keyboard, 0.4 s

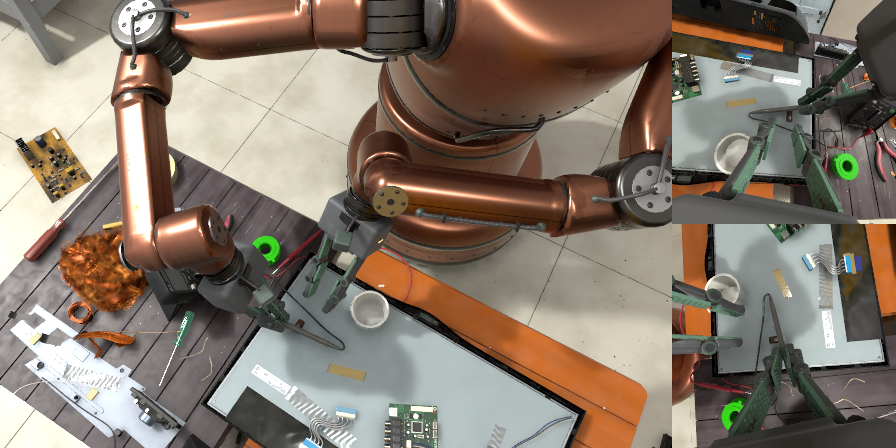R -119 954 307, 32 94 -14, -40 0 -92, 9. L -39 919 339, -37 82 -44, -77 1 64, 30. Camera 1020, -2 89 46, 100 2 0

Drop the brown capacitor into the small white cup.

R> a3 r7 s9 q5 j1 x9 L> a6 f5
